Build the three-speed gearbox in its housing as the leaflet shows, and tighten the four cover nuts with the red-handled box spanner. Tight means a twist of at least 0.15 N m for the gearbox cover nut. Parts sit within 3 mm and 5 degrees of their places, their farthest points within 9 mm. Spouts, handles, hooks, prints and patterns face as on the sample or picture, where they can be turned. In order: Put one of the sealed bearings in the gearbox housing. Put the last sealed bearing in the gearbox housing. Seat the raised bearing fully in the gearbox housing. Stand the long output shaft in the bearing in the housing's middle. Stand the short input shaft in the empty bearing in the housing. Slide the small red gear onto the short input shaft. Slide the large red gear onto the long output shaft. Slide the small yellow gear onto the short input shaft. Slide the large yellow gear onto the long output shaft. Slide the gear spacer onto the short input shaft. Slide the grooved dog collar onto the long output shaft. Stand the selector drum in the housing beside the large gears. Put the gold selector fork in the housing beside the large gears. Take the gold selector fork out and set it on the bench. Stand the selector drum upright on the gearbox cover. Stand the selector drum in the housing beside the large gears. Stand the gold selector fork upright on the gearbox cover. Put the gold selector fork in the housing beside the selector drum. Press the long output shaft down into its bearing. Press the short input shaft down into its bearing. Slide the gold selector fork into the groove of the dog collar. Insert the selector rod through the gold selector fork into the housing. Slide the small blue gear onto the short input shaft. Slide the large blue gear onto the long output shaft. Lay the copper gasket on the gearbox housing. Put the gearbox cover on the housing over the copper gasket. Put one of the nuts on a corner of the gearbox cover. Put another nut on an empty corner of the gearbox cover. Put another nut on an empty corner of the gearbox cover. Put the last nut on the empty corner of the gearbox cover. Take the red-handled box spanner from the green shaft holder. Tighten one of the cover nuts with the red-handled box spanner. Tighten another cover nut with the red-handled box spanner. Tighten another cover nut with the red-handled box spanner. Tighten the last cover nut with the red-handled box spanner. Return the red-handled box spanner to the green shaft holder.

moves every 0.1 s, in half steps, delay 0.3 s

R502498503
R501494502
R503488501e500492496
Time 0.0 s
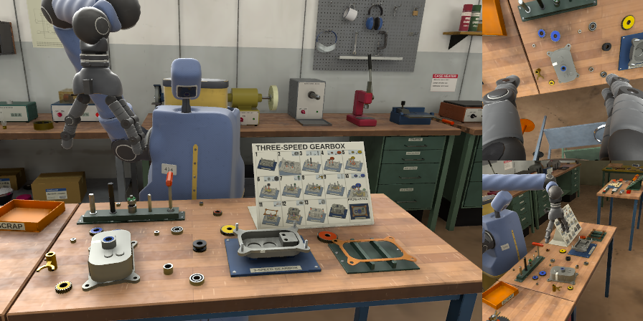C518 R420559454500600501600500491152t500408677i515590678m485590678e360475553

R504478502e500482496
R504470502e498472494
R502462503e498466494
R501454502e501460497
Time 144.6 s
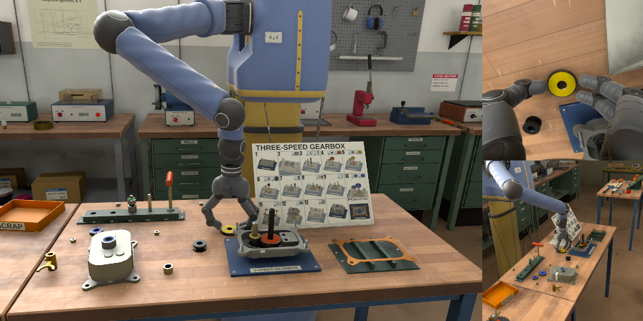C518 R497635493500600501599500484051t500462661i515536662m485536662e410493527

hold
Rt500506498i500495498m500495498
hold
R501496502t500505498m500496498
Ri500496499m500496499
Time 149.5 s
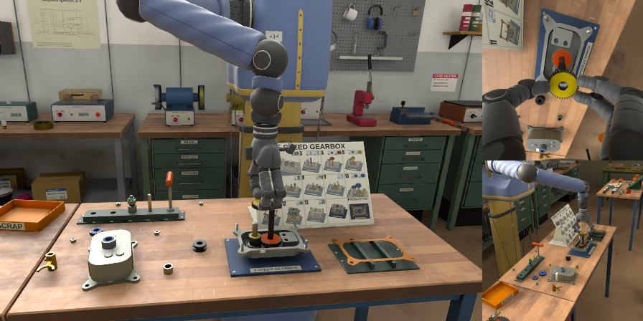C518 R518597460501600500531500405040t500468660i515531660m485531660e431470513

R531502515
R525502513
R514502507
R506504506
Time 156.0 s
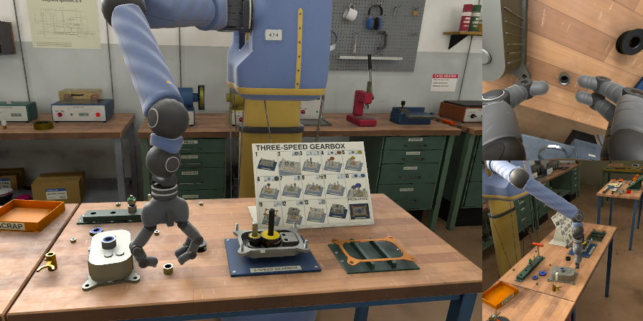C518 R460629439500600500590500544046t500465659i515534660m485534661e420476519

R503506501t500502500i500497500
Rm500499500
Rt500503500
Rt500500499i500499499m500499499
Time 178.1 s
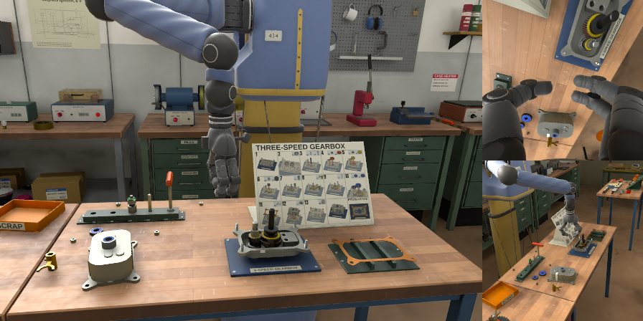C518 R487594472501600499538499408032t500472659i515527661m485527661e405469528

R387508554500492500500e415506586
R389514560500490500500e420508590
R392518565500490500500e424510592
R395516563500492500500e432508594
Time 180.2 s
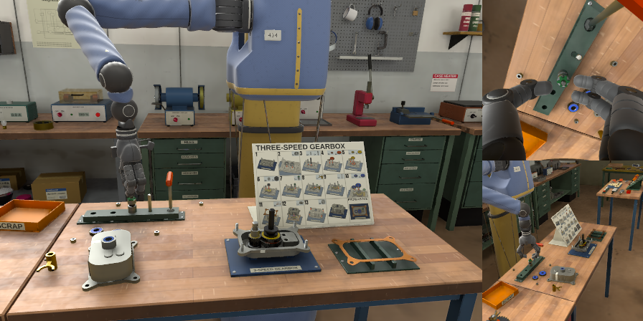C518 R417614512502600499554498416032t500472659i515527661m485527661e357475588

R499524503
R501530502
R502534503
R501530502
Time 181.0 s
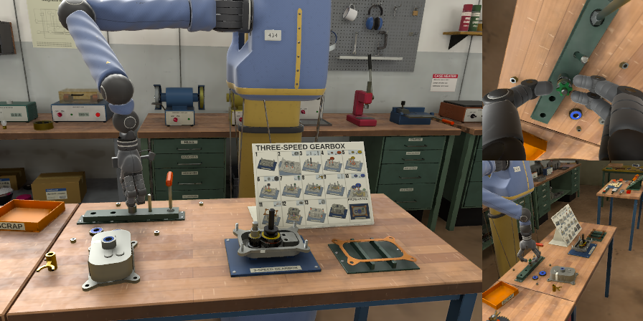C518 R416623512501600499553499415031t500473659i515526660m485526660e358478584

hold
R503498501t500504500i500495500m500494500
hold
Rt500504500i500494500
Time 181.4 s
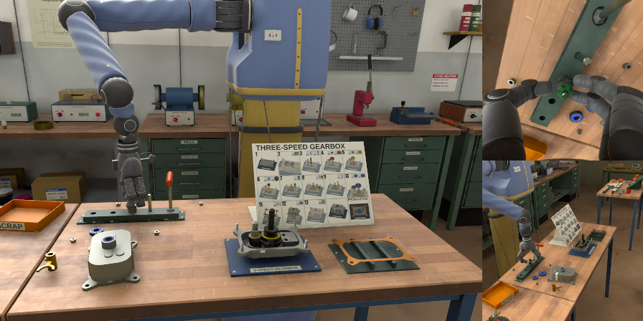C518 R416625512501600499553498415031t500473659i515526660m485526660e358479584

Rt500503500i500494500m500494500
Rt500503500i500495500m500494500
Rt500503500i500494500m500499500
Rt500499499i500499499m500499499
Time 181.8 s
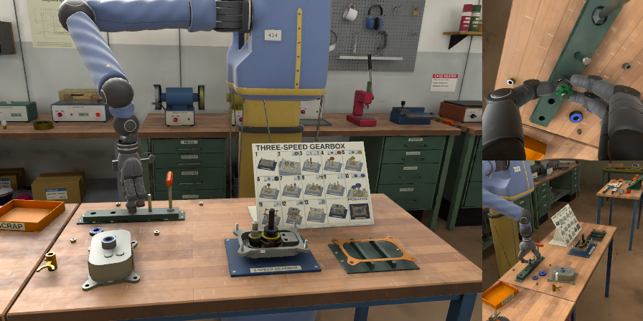C518 R417625512501600499553498415021t500477659i515521660m485520661e358479584

Rt500503497i500497497m500496497
Rt500506495i500495496m500493496
Rt500507496
Rt500507497i500495498m500494498
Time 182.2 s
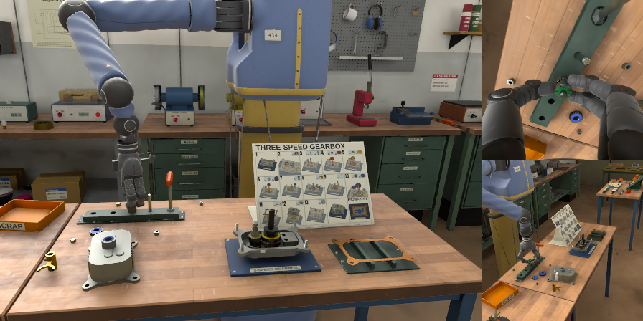C518 R417625512501600499553498415018t500477659i515517661m485518661e358479584

hold
Ri500494498m500494498
hold
Rt500507497
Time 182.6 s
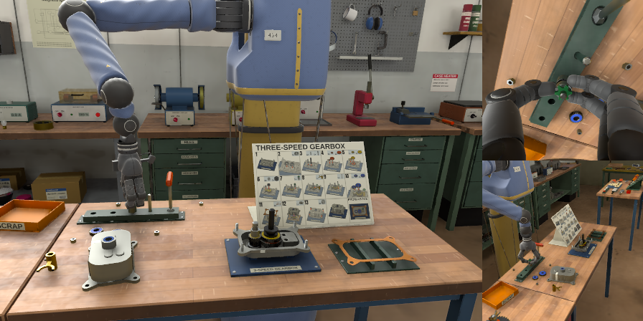C518 R417625512501600499553498415015t500479658i515516659m485516660e358479584

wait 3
R502486503
R502474503
R503460501e495486508
R508446497e495482508
R527424487t500508496i500493497m500493497e501476494
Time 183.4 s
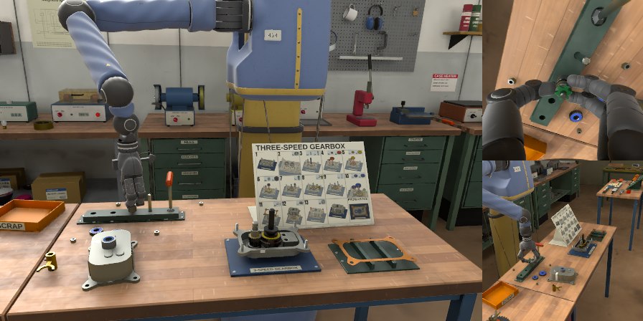C518 R417624512501600498553498415015t500479658i515516660m485516660e358479584

R549408473502500499500t500509496m500492496
R574408459t500510495i500492496m500491496
R588420452
R599432450e542476421
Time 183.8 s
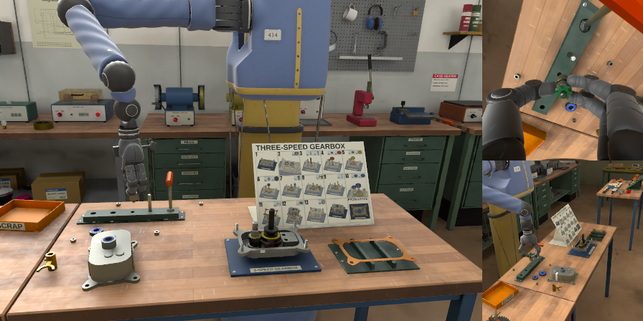C518 R420611510501600498553498415014t500479658i515516660m485516660e358475586

R603440450e548478416
R606448450e555476412
R610454453e562484412
R614458455e568486413
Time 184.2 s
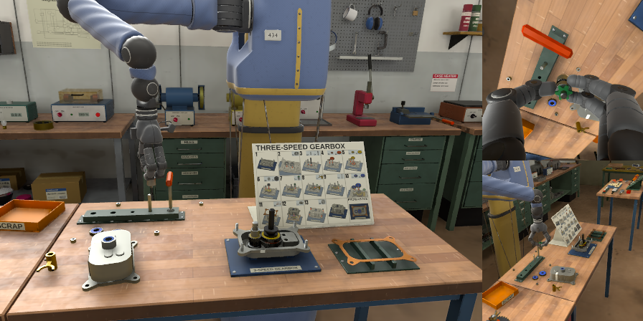C518 R439595499501600499553498415014t500479658i515516660m485516660e364469573

R613466458500498500500e570490417
R617466456e576486418
R616474458e582490421
R616482463e581494426
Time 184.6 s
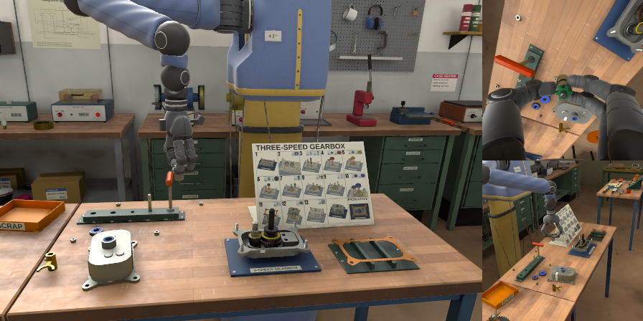C518 R462586489501600499553499415014t500479658i515516660m485516660e378465553

R622478460e594468425
R621488467e599466429
R622494471499498498500e599488436
R623500473e600508440
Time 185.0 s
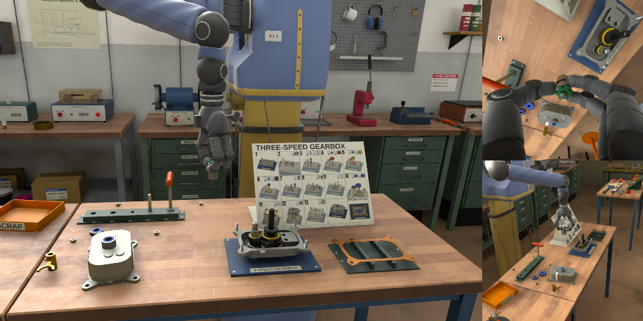C518 R487581479501600499554499416014t500479658i515516660m485516660e396462535

R619512478e600520445
R613534484e599530450
R604554492
R578580499
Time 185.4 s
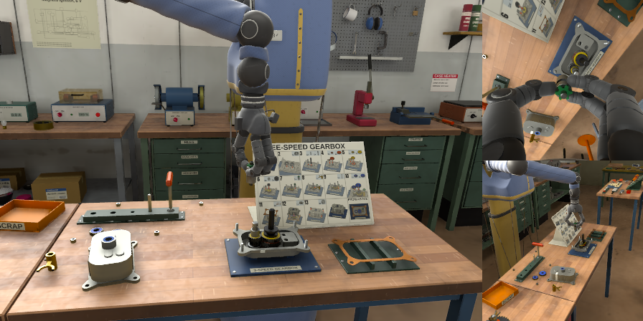C518 R514582472501600500554499416014t500480658i515516660m485516660e419458520

R548600507e548568478
R521602510e523580492
R507586507e509576499
R498554504e499552503
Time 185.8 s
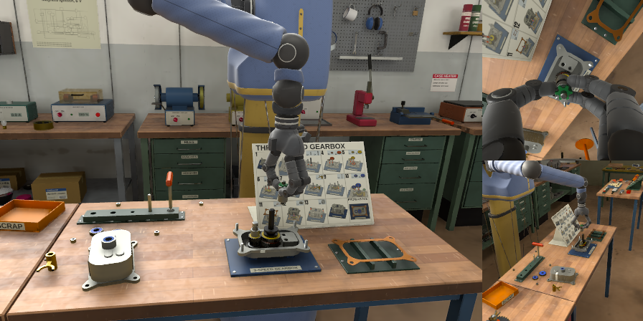C518 R533596471501600500554499416014t500480658i515516660m485516660e438466511

R499524503
hold
hold
R501496502
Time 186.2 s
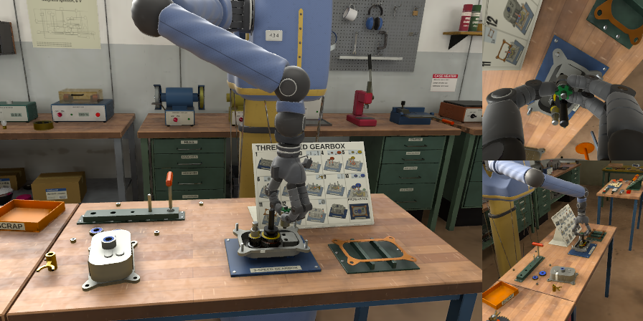C518 R535613471502600500554499416014t500480658i515516660m485516660e442480509

hold
hold
hold
hold
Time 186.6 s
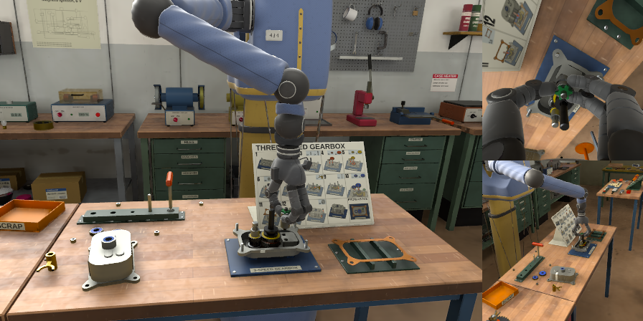C518 R535613471502600499554498416014t500480658i515516660m485516660e442481510

hold
R502498503
R502504503498502501500
R502508503499504503500
R503508505499504503500
R503508505
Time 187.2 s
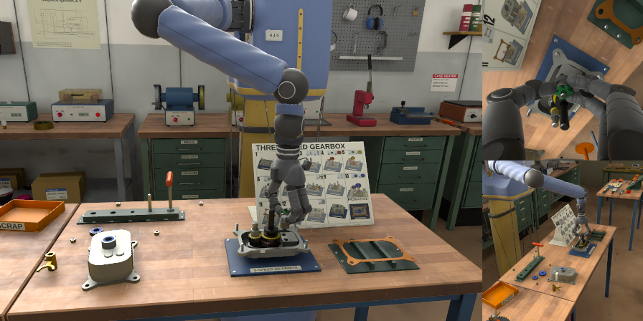C518 R535613471502600499554498416014t500480658i515516660m485516660e442481510

R502508503
R501508502
R501506502
R502506503
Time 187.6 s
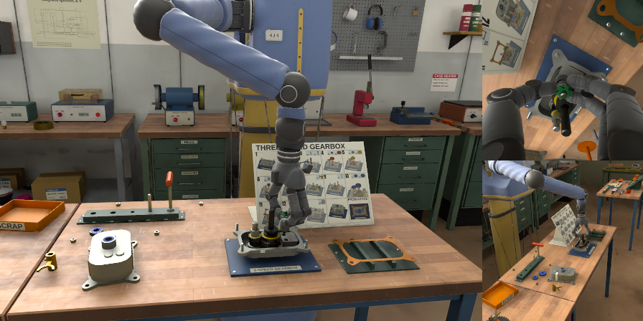C518 R535616472501600499552498415014t500480658i515516660m485516660e443482509

R502508503
R501506502
R501502502
hold
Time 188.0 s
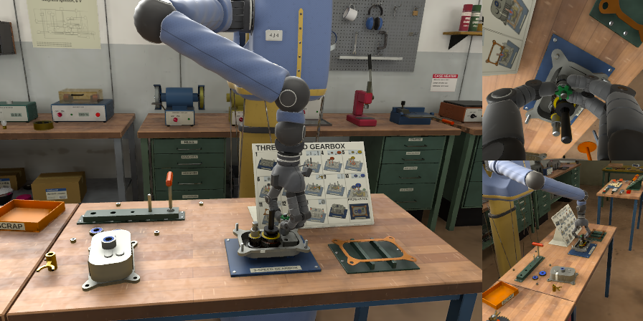C518 R535618472501600499552498415014t500480658i515516660m485516660e444484509

hold
Rt500508497m500492496
Rt500504498i500496498m500496498
Rt500499500i500501500m500501500
Rt500498500i500502500m500502500
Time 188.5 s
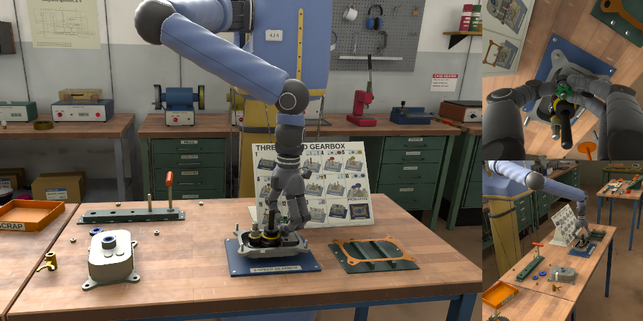C518 R535620472501600498552498415014t500479658i515516660m485516660e444485510

Rt500497500i500503500m500503500
Rt500496500i500504500m500504500
hold
Rt500499500i500503500m500504500
Rt500501500i500502500
hold
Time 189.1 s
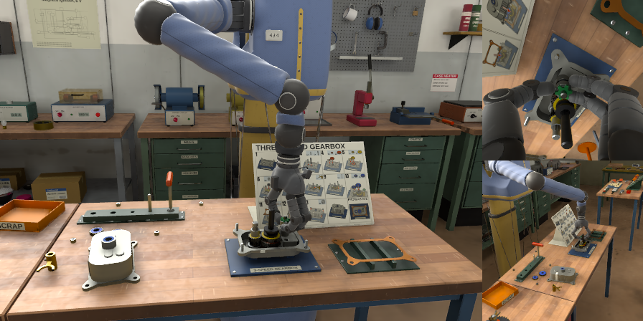C518 R535620472501600498552498415022t500475658i515520660m485520660e444485510

Ri500501500
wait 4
R502488503
R502472503
R501440502500498500500e488462500
R498408501500494500500e484444501
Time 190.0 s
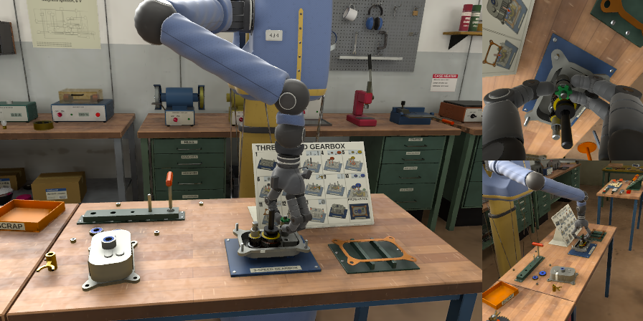C518 R535620472501600498552498415025t500476658i515523660m485523660e444485510

R471404495500482500500e465440508
R431420485500468500500e436442520
R397446476502458499500e422450531
R378472474503454501500
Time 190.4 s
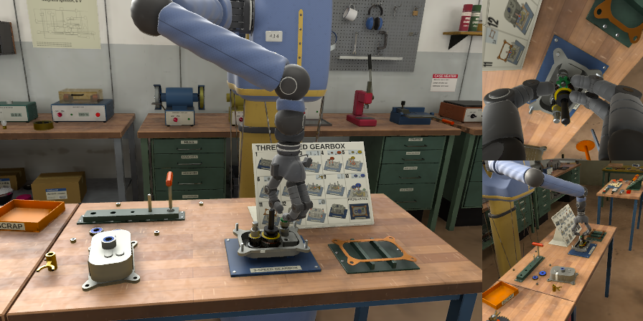C518 R535608472501600498554498416025t500476658i515523660m485523660e441477510

R373488473501450502500
R376494470500446500500e430480538
R374496472500442500500e432480539
R376498473500440500500e438482537
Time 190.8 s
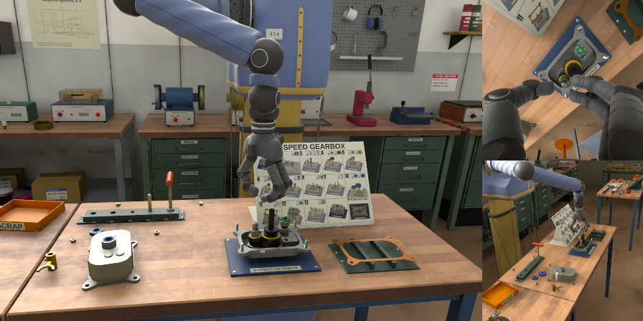C518 R514596467502600499576498435025t500476658i515523660m485523660e425466516

R374500472498438501500e448482534
R374508474498436501500e456490531
R374506472500436500500e464488528
R374508472500436500500e470488524
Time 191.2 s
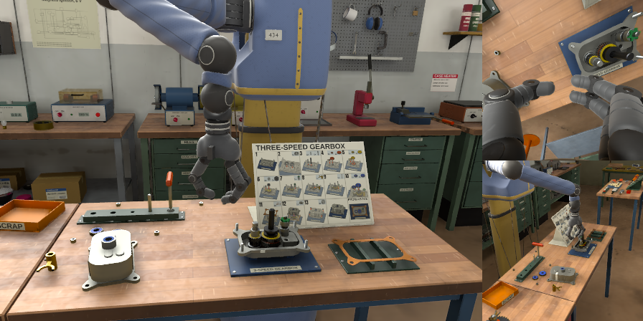C518 R487596460503600500596497472025t500476658i515523660m485523660e410461525

R374510472498436501500
R374510472498438501500
R376516473500440500500e480524513
R378518474499442503500e477546512
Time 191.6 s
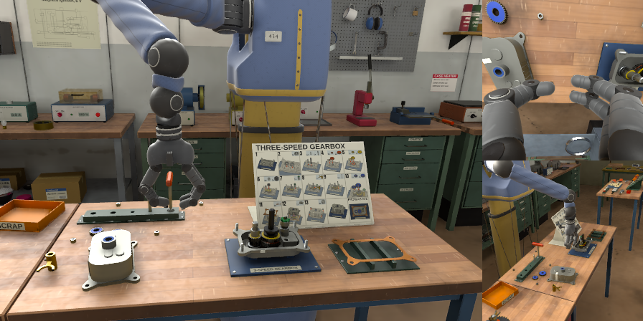C518 R459599454504600501598496519025t500476658i515523660m485523660e401458532

R374522474499444503500e480560510
R376526473498448501500e490564507
R378534474498452501500e501560494
R381538474499458503500e521554484
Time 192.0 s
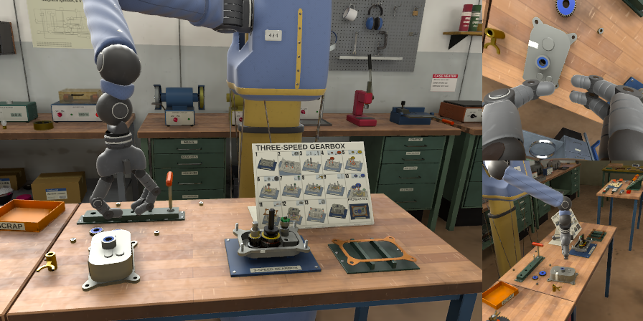C518 R431602447504600503580496560025t500476658i515523660m485523660e395461536

R403548479499470503500e527566480
R424552482498482501500
R457546492
R487528499
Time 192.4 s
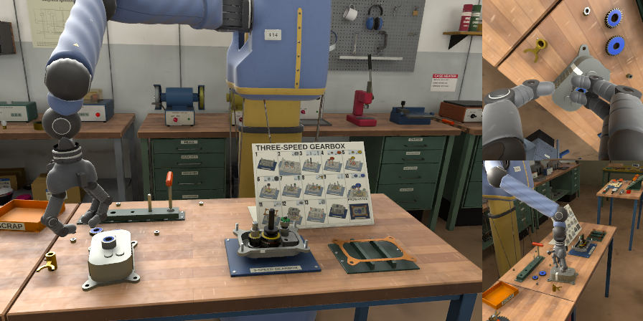C518 R405610441503600504553495584025t500476658i515523660m485523660e395473536

R501510502
R505502504
hold
hold
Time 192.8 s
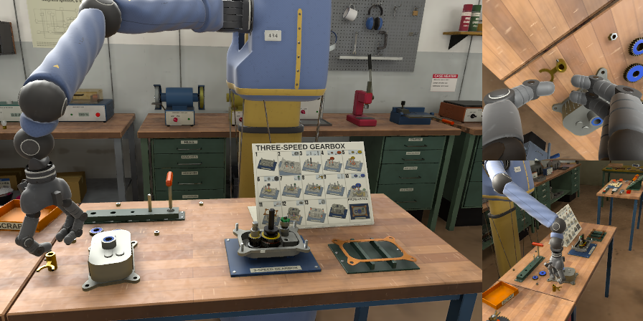C518 R393620438503600504546495588025t500476658i515523660m485523660e398481534

hold
R494502506t500501501i500499500m500499500
R485506510499502503500
R482510512499504503500
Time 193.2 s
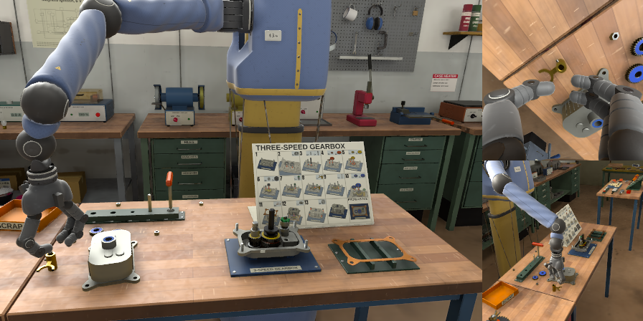C518 R393621438502600504546496588025t500476658i515523660m485523660e398481534

R484510513500504500500
R491510508
R498510504
R503510501
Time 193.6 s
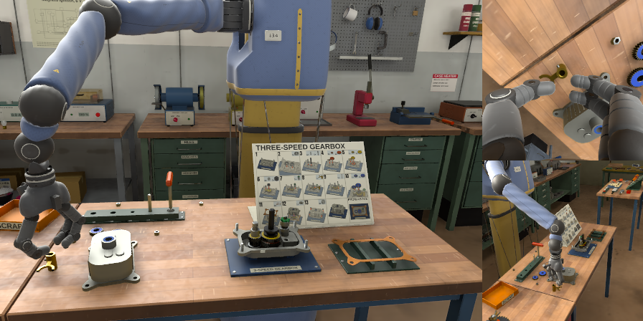C518 R390623439501600504548496588023t500476659i515522660m485522660e397483534

R502510503
R502506503
R502504503
hold
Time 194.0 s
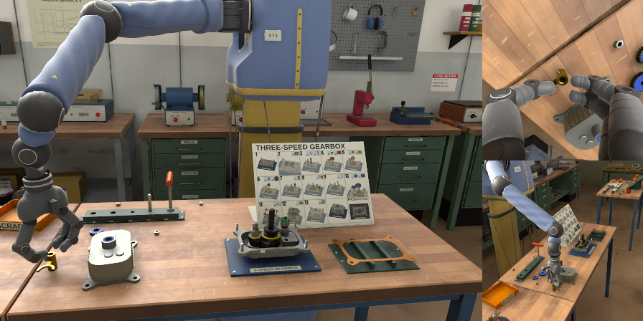C518 R389626440502600504549496587023t500477659i515522660m485522660e398485534

hold
hold
hold
hold
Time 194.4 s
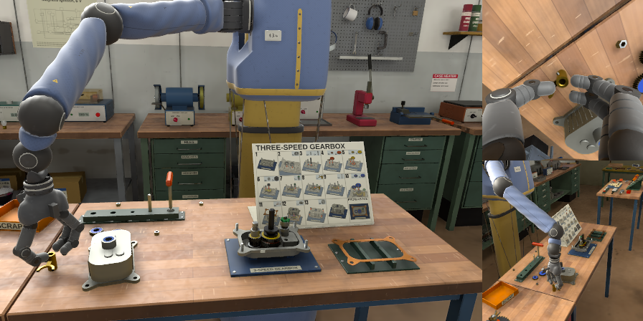C518 R389628440502600504549496587023t500477659i515522660m485522660e399486534

hold
R503494505
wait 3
Rt500505500i500495500m500495500
hold
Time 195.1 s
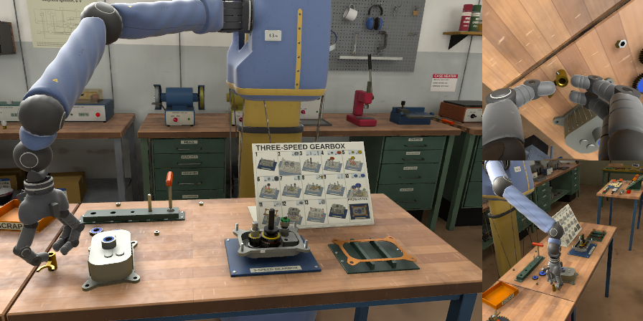C518 R389628440502600504549496587023t500477659i515522660m485522660e398486534

Ri500495500m500495500
Rt500499500i500495500m500495500
Ri500495500m500495500
Ri500501500m500495500
Ri500502500m500495500
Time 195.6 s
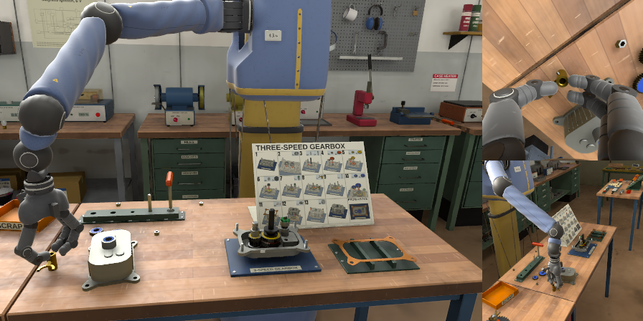C518 R389628440502600504549496587014t500481659i515517660m485518660e398486534

Rm500495500
Rm500495500
Rt500504499i500497499m500499499
Rt500508497i500494498m500497498
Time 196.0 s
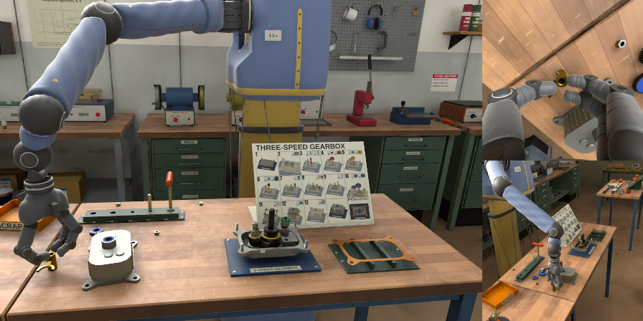C518 R389628440502600504549496587013t500479659i515516660m485512660e398486534

Rt500506500i500495500m500498500
Rt500503499i500498499m500499500
Rt500505497i500494497m500497499
Rt500509494i500491494m500495496
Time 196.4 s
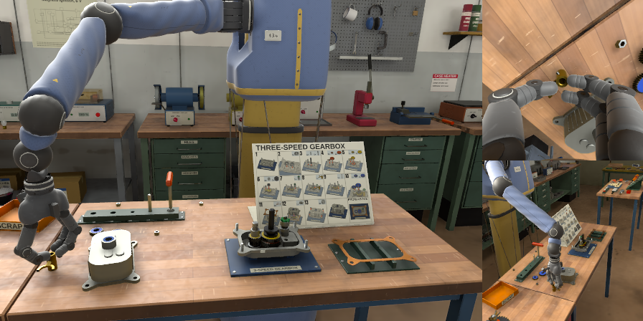C518 R389628440502600504549496587009t500481659i515517660m485508659e398486534

Rm500494496
Rt500510495i500489495m500495498
Ri500488494
hold
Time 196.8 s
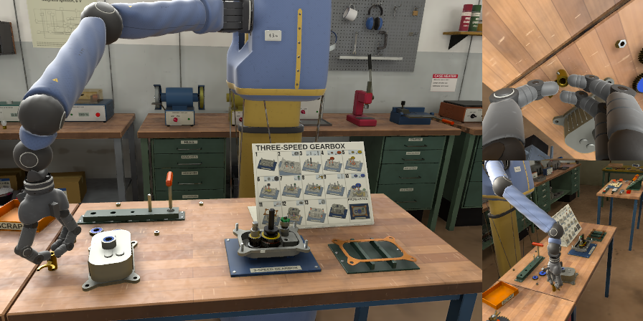C518 R389628440502600504549496587007t500482659i515517661m485505658e398486534

Ri500487494
hold
hold
R502486503
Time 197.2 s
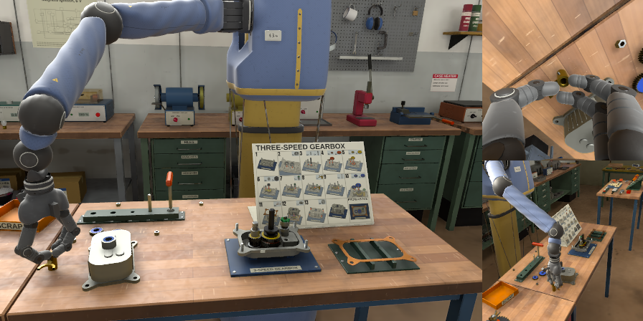C518 R389627440502600504549496587004t500483659i515518661m485500656e398486534

R505468504500504500500
R523438506500512500500t500510495i500485493m500498500
R547416510500522500500
R579410511500530500500
R601420516500536500500e491468504
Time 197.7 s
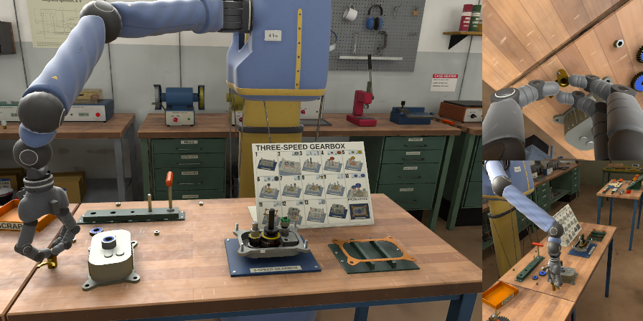C518 R389625440502600504549496587003t500484659i515518662m485500656e397484535

R616432518502542499500e500476500
R622442516502546499500
R627452516502548499500
R628456517503550498500
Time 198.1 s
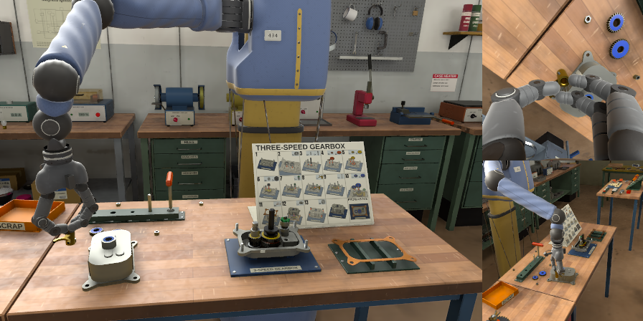C518 R404608442502600502567497575002t500484660i515519662m485499656e391474540

R632460520503552498500e525502477
R631466518502552499500e530504476
R633468519502554499500i500484491
R633470519501556497500e539484465
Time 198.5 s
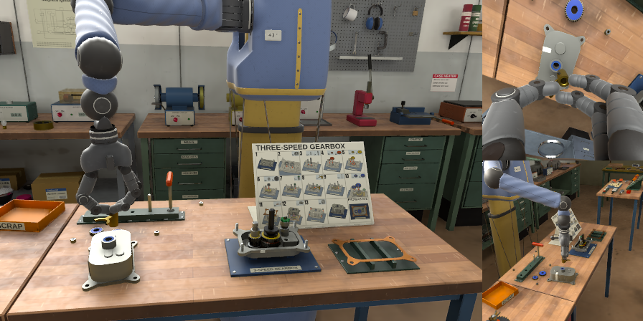C518 R431598445503600502589496546002t500484660i515519662m485499656e391472539

R633476519501556497500e544484462
R631476518501554497500
R632482520502554499500
R632482520502552499500e563482454
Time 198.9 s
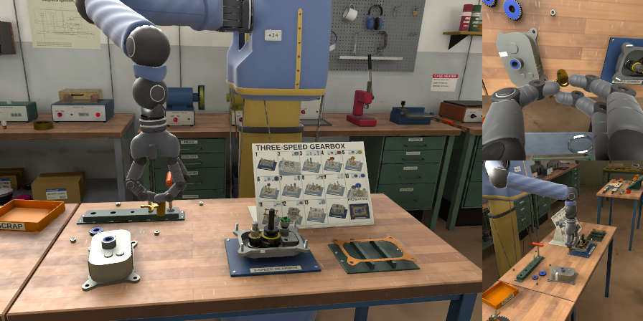C518 R459592449504600501600496507002t500484660i515518662m485499656e397471534

R632486520501550497500
R633486519501550497500
R632494520501546497500
R631498518499542498500
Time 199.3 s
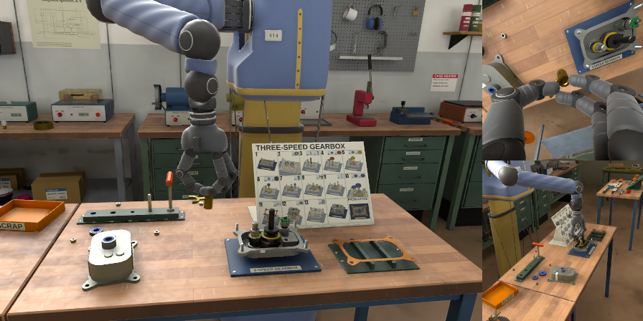C518 R487588453505600500595495468002t500484660i515518662m485499656e408469526

R633506519499540498500
R627518520500534500500e599488458
R602548515500524500500e590496466
R570574509499512498500e562538479
